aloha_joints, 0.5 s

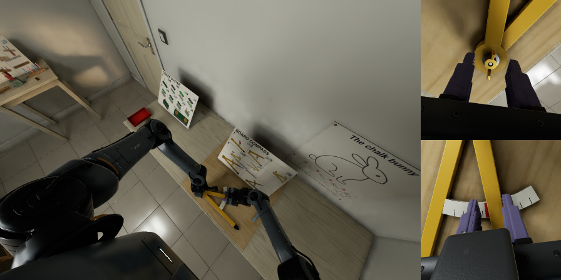R joints 32 11 -76 55 -50 -17 -3, 331 13 46, -18 37 -91, 91 41 -1, 31. L joints 53 26 -124 89 -37 -32 -98, 263 156 55, 0 0 -100, -91 -42 0, 42. Torso joints 677. Base. Camera 210 39 1010, 36 28 -89, 61 -79 0
[0.933, 0.457, -2.163, 1.557, -0.654, -0.555, -1.702, 0.45, 0.562, 0.192, -1.334, 0.964, -0.876, -0.302, -0.050, 0.33, 0.677, 0.000, 0.000, 0.000]

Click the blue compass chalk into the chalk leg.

[0.981, 0.462, -2.114, 1.645, -0.645, -0.569, -1.681, 0.45, 0.385, 0.496, -1.165, 1.500, -0.846, -0.685, 0.599, 0.33, 0.677, 0.000, 0.000, 0.000]
